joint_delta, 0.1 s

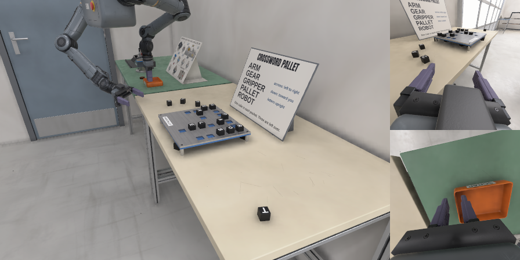R joints 77 -16 -120 94 -65 -14 -145, 237 107 897, 0 0 -100, 25 97 0, 31. L joints -44 10 -48 92 -20 14 -47, 1 -183 894, 34 -92 -18, -93 -31 -18, 94. Torso joints 548. Base. Camera -473 -1375 1324, 52 73 -45, 81 -59 -2

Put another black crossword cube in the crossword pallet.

R460507496469501473467500 B500500500
